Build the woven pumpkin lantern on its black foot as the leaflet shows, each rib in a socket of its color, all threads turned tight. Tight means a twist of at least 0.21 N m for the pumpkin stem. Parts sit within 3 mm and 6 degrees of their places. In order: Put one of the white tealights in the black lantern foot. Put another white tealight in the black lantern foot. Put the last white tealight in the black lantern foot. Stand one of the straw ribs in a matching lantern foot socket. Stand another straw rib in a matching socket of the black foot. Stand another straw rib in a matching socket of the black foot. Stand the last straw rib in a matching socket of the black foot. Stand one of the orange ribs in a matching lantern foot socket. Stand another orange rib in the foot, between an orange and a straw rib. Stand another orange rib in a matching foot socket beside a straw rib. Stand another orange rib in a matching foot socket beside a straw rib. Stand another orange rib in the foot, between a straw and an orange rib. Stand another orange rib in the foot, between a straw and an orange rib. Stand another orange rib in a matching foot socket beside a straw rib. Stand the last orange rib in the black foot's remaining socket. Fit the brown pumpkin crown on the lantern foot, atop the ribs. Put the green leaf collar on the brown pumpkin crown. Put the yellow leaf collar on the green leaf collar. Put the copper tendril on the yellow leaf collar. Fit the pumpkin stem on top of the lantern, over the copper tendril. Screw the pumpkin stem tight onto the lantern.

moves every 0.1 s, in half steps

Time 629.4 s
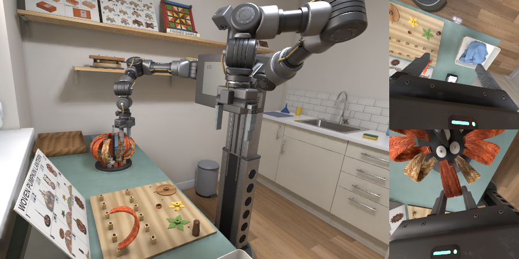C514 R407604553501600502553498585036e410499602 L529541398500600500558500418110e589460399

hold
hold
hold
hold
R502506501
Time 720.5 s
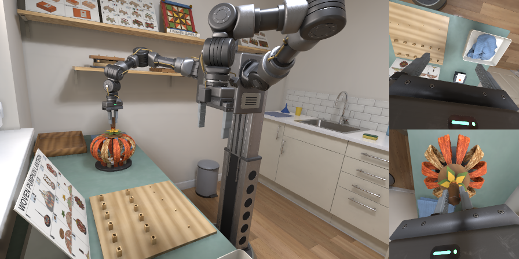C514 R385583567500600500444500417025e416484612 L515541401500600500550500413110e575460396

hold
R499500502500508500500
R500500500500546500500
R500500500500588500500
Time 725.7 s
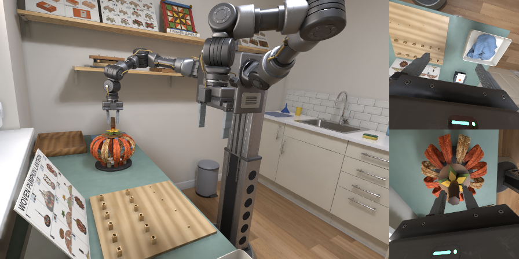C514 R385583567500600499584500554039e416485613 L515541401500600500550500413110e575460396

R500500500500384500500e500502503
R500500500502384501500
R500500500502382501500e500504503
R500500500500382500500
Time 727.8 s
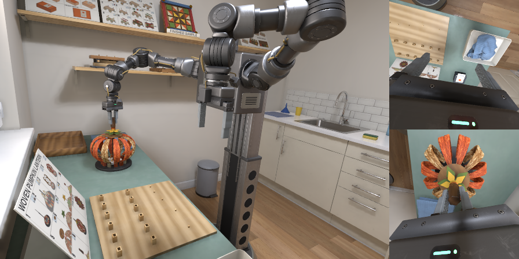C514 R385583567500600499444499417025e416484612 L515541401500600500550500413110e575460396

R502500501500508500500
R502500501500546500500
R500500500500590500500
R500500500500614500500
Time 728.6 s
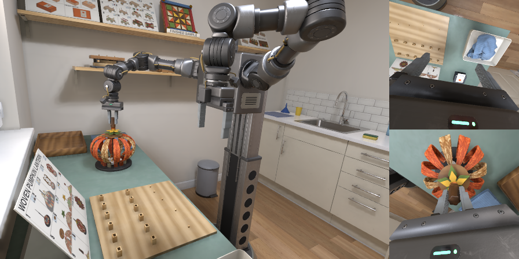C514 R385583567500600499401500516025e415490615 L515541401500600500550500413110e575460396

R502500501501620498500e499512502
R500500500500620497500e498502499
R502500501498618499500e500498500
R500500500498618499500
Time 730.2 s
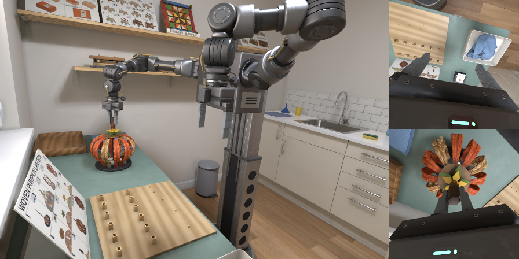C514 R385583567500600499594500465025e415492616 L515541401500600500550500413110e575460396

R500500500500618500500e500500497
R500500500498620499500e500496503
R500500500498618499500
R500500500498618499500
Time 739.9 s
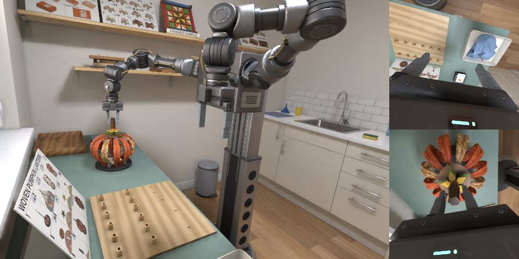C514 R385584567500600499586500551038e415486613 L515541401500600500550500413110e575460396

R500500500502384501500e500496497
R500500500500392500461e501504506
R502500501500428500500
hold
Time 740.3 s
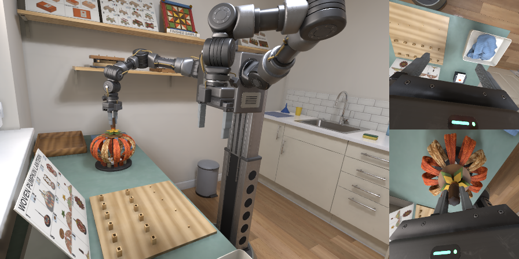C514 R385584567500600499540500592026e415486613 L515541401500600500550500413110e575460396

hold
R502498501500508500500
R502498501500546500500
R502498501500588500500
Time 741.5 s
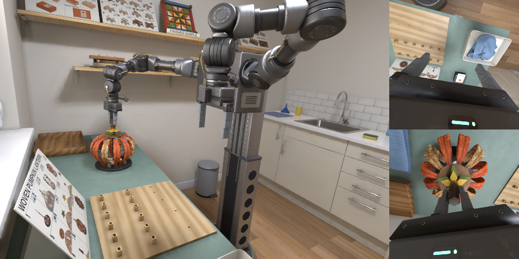C514 R385584567500600500576500435026e415492615 L515541401500600500550500413110e575460396

R500498500498618499500e500496500
R500498500498616499500
R500498500498618499500
R499498502498612499500
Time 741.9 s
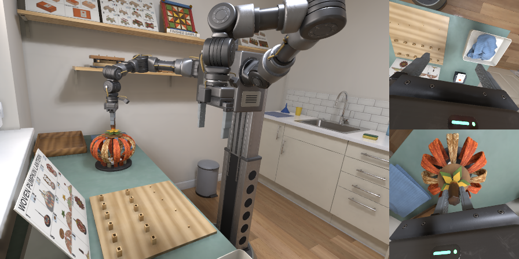C514 R385584567500600499505499400026e415494615 L515541401500600500550500413110e575459396

R502500501500574500500
R502500501500532500500
hold
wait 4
R502502501
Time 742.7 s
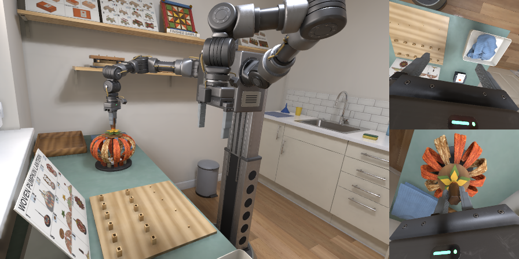C514 R385584567500600499483499401025e415495616 L515541401500600500550500413110e575459396

Re499494502
hold
hold
hold
R502502501500500500519
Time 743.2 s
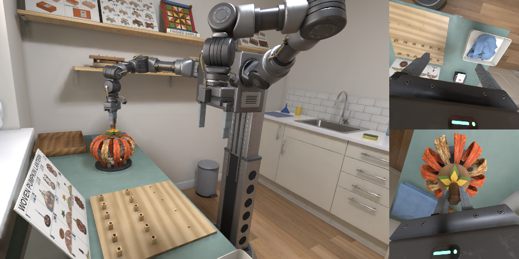C514 R385584567500600499483499402025e415494616 L515541401500600500550500413110e575460396

hold
hold
hold
hold
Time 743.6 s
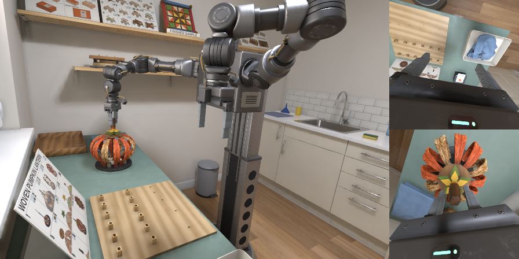C514 R385584568500600499483499402044e415495616 L515541401500600500550500413110e575460396

R500498500
R500490500
R500472500
R500452500e503458502
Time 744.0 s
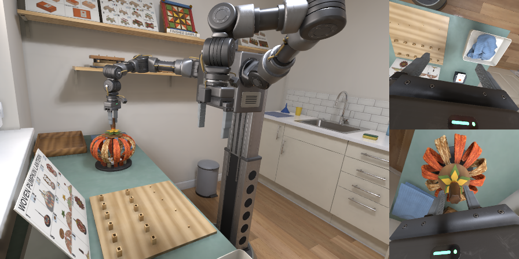C514 R385582568500600499483499402044e416493617 L515541401500600500550500413110e575460396

R502436501e504442501
R500424500e507432498
R501418498e508436499
R502428501e510442497
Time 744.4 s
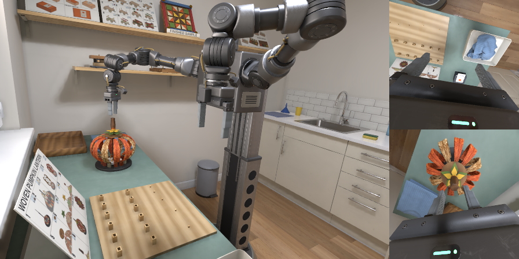C514 R385567568499600499483499402044e417481617 L515541401500600500550500413110e575460396

R502442501e510450497
R500464500
R500484500
hold
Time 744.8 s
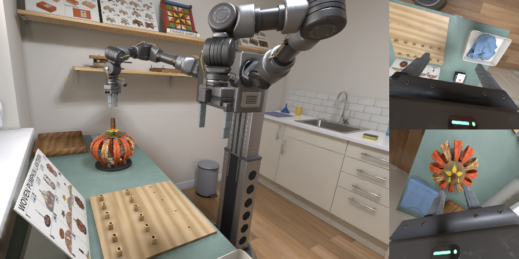C514 R385559568500600499483499402044e418474617 L515541401500600500550500413110e575460396

hold
hold
R500500500
hold
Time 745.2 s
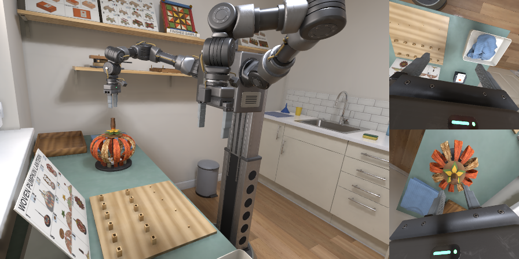C514 R385559568500600499483499402044e418474617 L515541401500600500550500413110e575460396

hold
hold
hold
hold
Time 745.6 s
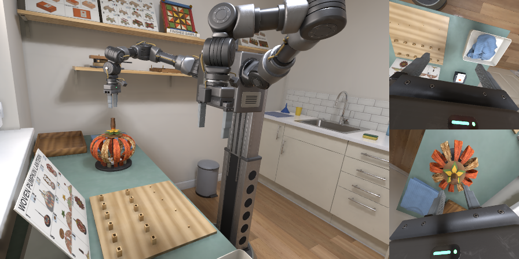C514 R385559568500600499483499402044e418474617 L515541401500600500550500413110e575460396

done
